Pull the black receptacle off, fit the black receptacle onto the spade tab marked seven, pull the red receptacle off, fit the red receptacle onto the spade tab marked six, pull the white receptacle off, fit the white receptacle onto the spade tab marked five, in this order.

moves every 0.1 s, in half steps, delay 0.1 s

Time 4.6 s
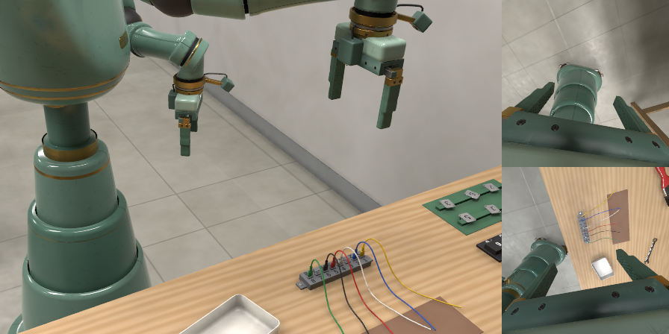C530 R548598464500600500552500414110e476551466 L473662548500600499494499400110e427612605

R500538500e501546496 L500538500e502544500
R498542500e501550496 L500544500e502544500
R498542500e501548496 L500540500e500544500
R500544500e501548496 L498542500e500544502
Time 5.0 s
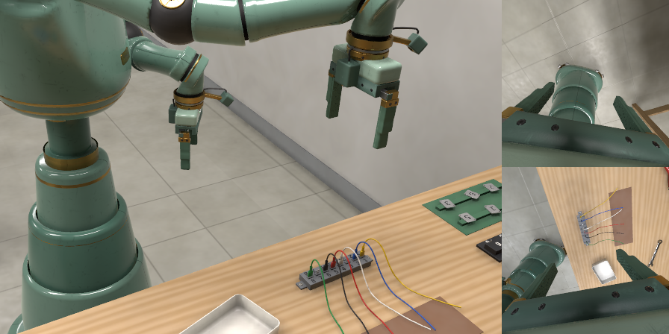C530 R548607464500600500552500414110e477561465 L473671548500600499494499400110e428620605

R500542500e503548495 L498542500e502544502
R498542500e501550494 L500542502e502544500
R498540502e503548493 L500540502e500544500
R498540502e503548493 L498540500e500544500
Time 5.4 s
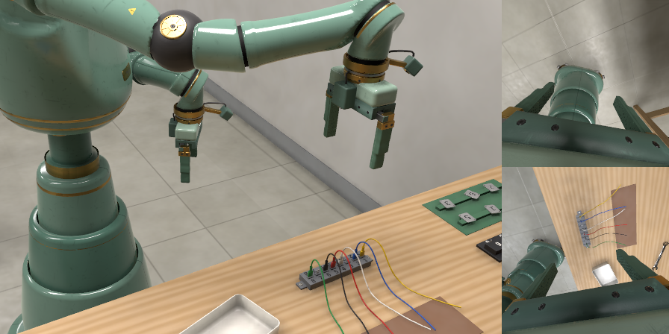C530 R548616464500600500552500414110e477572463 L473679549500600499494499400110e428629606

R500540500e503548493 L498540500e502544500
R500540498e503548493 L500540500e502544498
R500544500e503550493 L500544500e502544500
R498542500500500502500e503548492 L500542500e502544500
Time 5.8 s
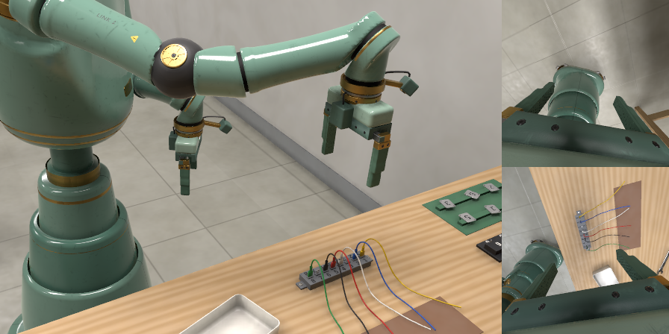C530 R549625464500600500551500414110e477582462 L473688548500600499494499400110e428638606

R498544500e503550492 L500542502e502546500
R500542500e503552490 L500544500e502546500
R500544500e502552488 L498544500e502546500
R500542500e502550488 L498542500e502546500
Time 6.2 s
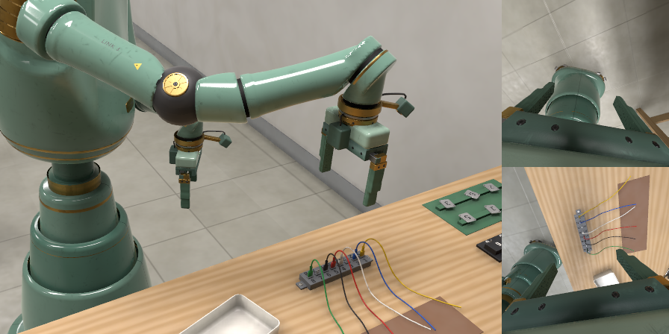C530 R548634464499600500552500414110e478593460 L473697548500600499494499400110e428648606

R498544502e502552488 L498544500e502546500
R498542502e502550486 L500544500e502546498
R498544500e502550486 L500544500e502546500
R500542500e502548486 L500542500e502546500
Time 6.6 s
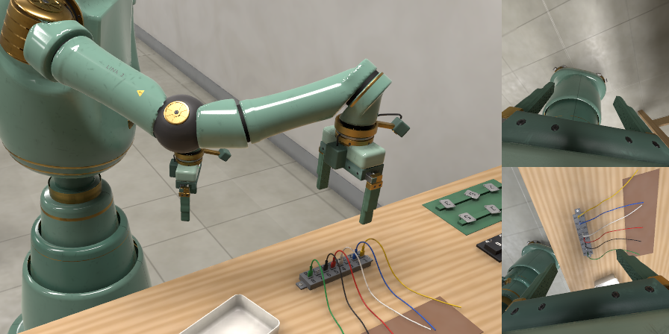C530 R548643464499600500551500414110e478603457 L473707548500600499494499400110e428658606

R500542500e502548484 L498542500e502546500
R500542500e501546482 L500542500e502546500
R498542500e501544482 L500544500e502546500
R498538500e501542480 L500540500e502544500
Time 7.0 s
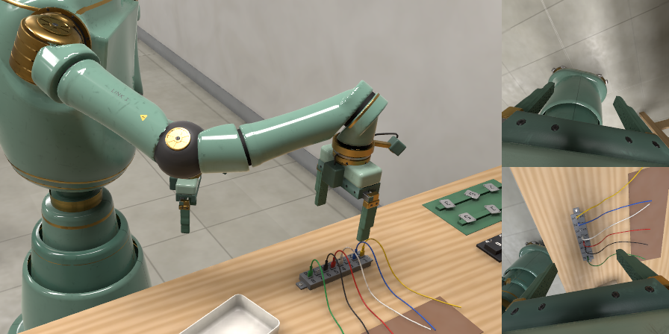C530 R548652464499600500552500414110e479613454 L473716548500600499494499400110e428667606

R498532500e503538479 L498532500e500544498
R500526500e503530481 L498526500e497538496
R500518500e502518484 L500520500e499528496
R498510500e498506488 L500512500e502514498
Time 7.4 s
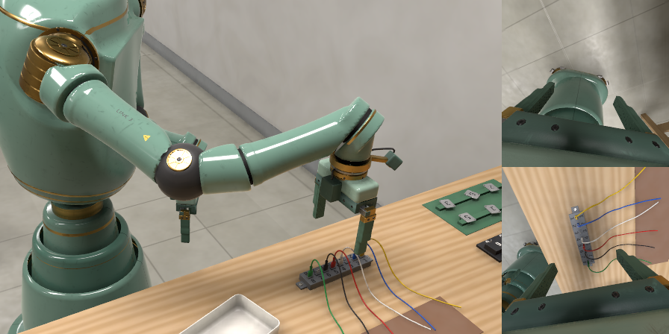C530 R548659464499600500552500414110e479621450 L473722548500600499494499400110e428676606

R498502500500500498500e497500492
Re497498496
hold
hold
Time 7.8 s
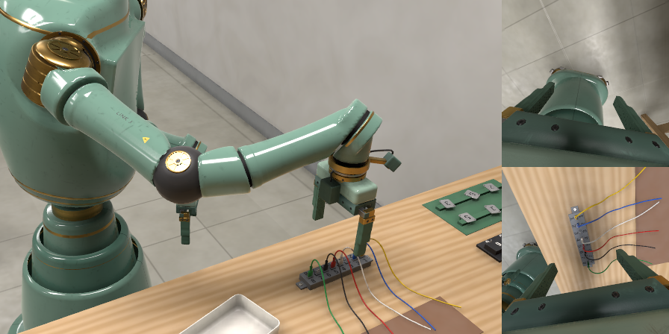C530 R548659464500600500552500414110e479621448 L473723548500600499494499400110e428678606

hold
R498504502507498493460
R496510503512498484460
R496514501517498475460 L500500500
R496516503518500471460
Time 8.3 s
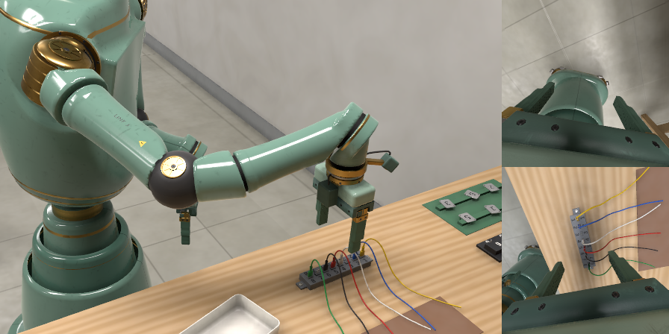C530 R548660464505600504552501415070e477623446 L473723548500600499494499400110e428678606

R496516503520500469500
R496516503518500471500
R498516498512500482500
R495516497
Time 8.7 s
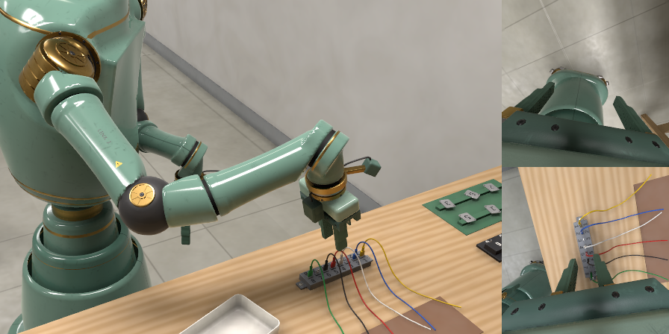C530 R547664464526595517552501415030e465632439 L473723548500600499494499400110e429678606

R491512495
R487510494498500502500
R489514496493500509500
R493522497489500520500
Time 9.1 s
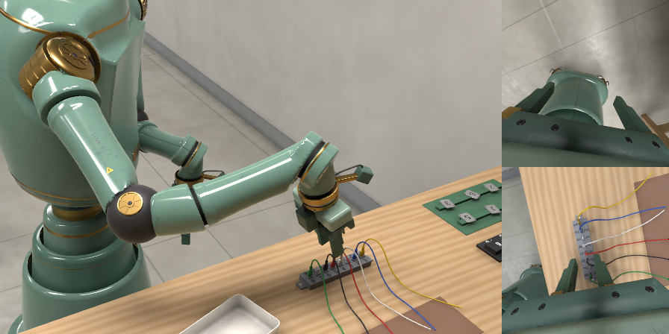C530 R546666463528594518552501415030e462633437 L473723548500600499494499400110e429678606

R498530500484500527500
R498536500482500529500
R498536498482500529500
R498530498484500527500
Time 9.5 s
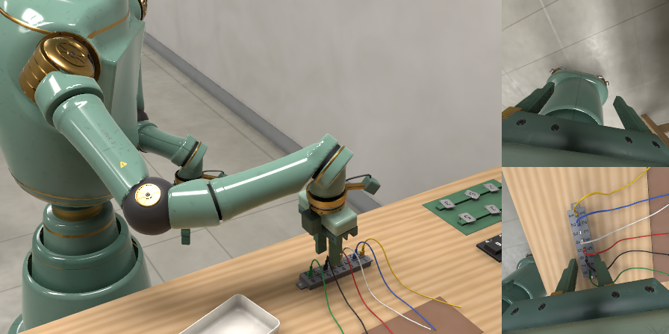C530 R545673463512599509552501415030e469632442 L473723548500600499494499400110e429678606

R498522500488500516500
R498514500
R498508500
hold
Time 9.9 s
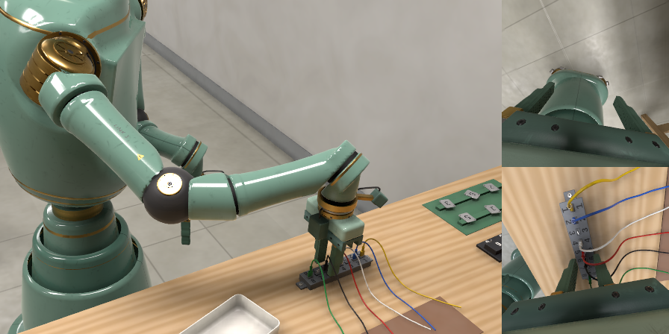C530 R545678463499600500552501415030e475631448 L473723548500600499494499400110e429678606

hold
R500500500
R498500500500500500470
hold
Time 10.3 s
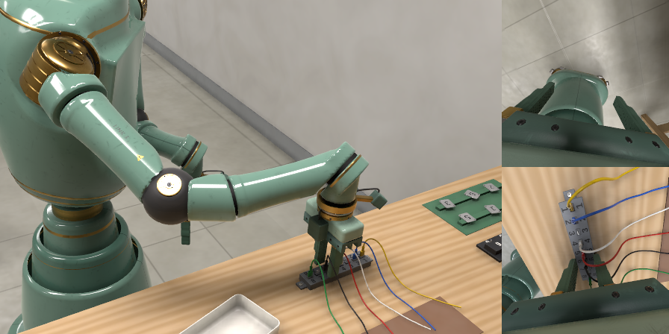C530 R545678463500600500552501415030e474631448 L473723548500600499494499400110e429678606

hold
hold
hold
hold
R498494500504500497500
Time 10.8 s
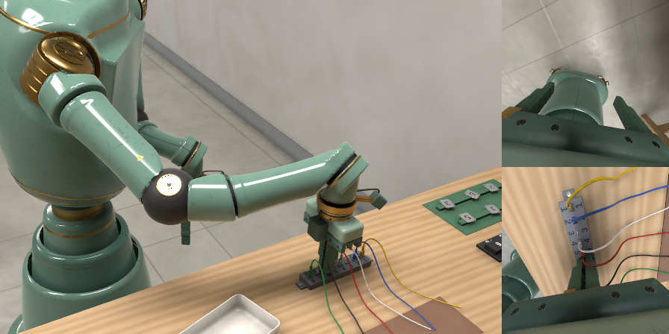C530 R545678463500600500552500415004e474631448 L473723548500600499494499400110e429678606

R498490500503500495500
R498488502499500504500
R500486502494500511500
R498486502500500500500
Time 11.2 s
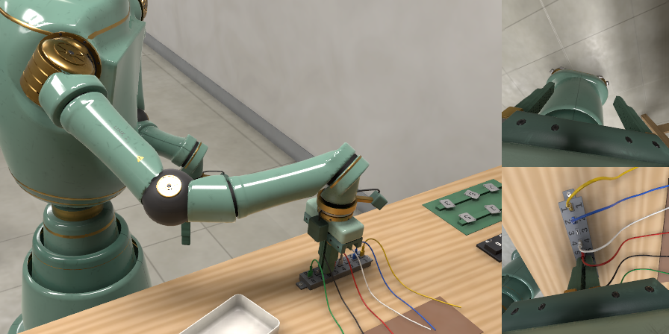C530 R545678463498600500552501415004e474631447 L473723548500600499494499400110e428678606

R498486500506500487500
R498486500501500496500
R500486502494500511500
R498486502498500502500
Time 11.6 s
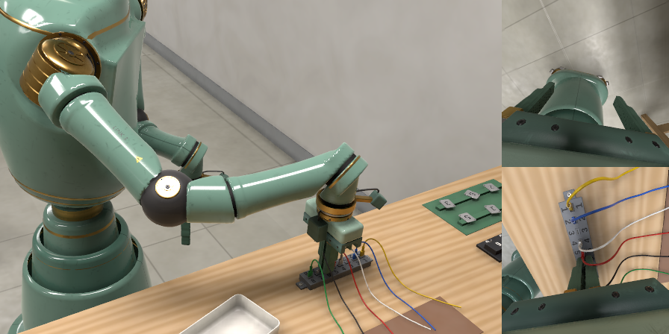C530 R545678463499600501552501415004e474631447 L473723548500600499494499400110e428678606

R496486501508500487500
R498486500503500495500
R500486502492500511500
R498486502496500503500
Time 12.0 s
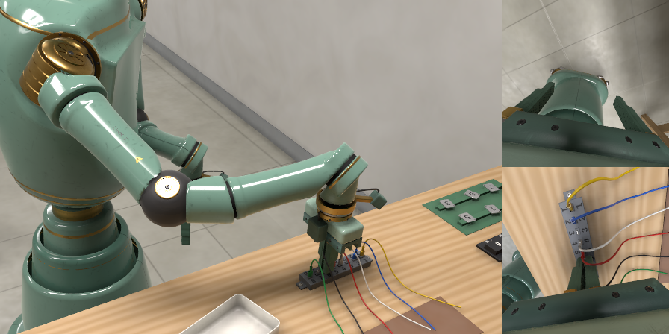C530 R545678463498600501552502415004e474631447 L473723548500600499494499400110e428678606

R496486501508500485500
R498484500503500495500
R500484502492500513500
R498484502497500505500
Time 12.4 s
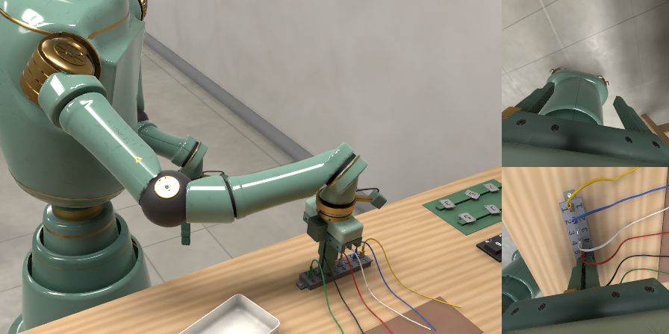C530 R545678463498600501552502415004e474631447 L473723548500600499494499400110e428678606

R496484501508500483500
R498484500503500493500
R500484502492500513500
R498484502497500505500
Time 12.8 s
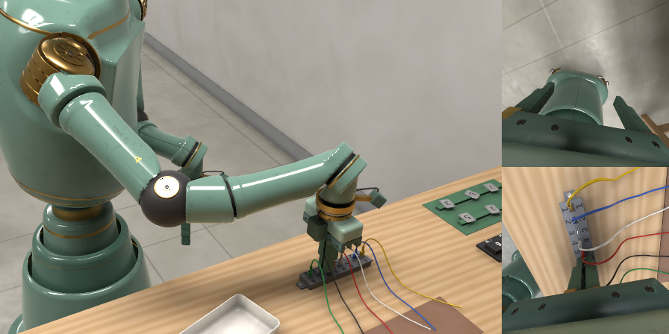C530 R545678463498600501552501415004e474631447 L473723548500600499494499400110e428678606

R496484501510500482500
R496484501508500485500
R498482500498500502500
R498484502495500509500
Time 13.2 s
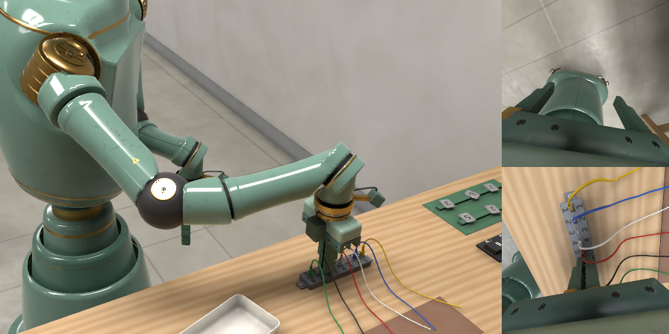C530 R545678463502600502552501415004e472631446 L473723548500600499494499400110e428678606

hold
hold
hold
R500484502495500507500
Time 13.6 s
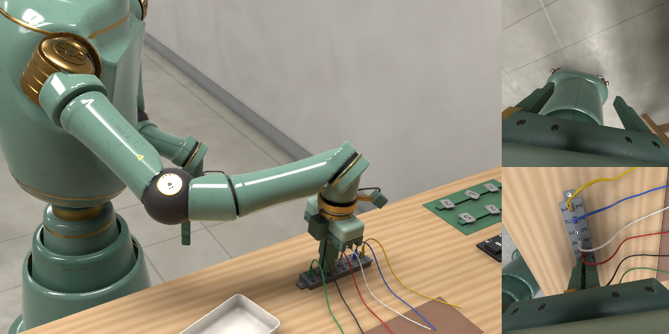C530 R545678463499600501552501415004e474630447 L473723548500600499494499400110e428678606

R500486502493500509500
R498486502501500496500
R496486501511500480500
R498488500503500493500
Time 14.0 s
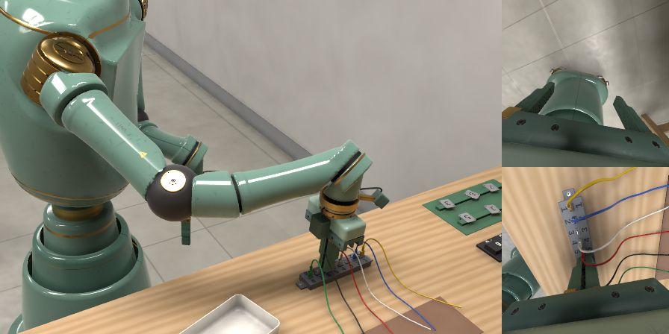C530 R545677463499600501552501415004e476630448 L473723548500600499494499400110e428678606

R500496502490500516500
R503502506492500513500
R498500500502500498500
R495498497505500491500
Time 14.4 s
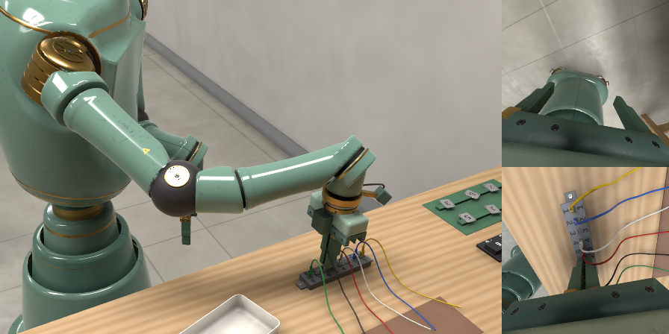C530 R545676463496600498552501415004e477628449 L473723549500600499494499400110e429678606

R496498499503500495500
R500500502
hold
hold
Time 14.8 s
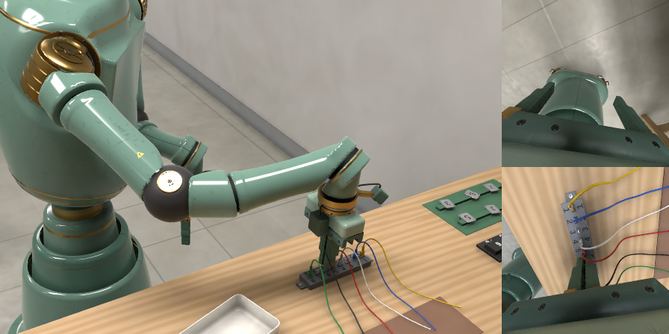C530 R545676463499600501552501415004e475630447 L473723549500600499494499400110e428678606

R498496500
R498492500
R493492497
R487494492
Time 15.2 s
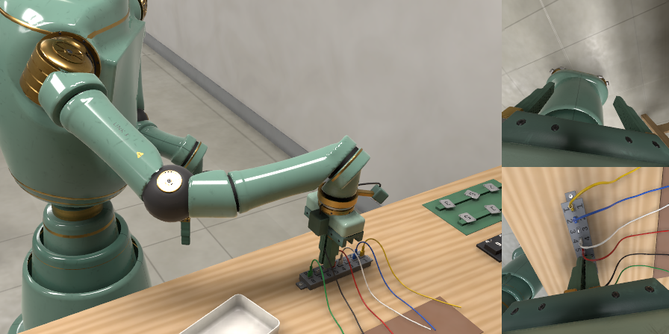C530 R545675463499600501552501415004e475629447 L473723548500600499494499400110e428678606

R480498489
R480500489
R487500494
R493500497
